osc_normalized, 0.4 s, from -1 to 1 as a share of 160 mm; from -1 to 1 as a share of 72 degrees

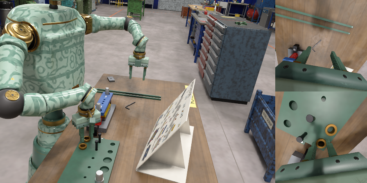R 334 -204 32, 0 0 -100, -52 -86 0, 32. L 382 269 164, 1 -1 -100, 97 25 0, 66. Base. Camera 786 -957 663, -28 87 -42, 94 34 9

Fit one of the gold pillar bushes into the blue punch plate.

[-0.004, 0.076, 0.393, 0.000, 0.000, 0.000, 0.59, 0.000, 0.000, 0.000, 0.000, 0.000, 0.000, -0.19, 0.000, 0.000, 0.000]
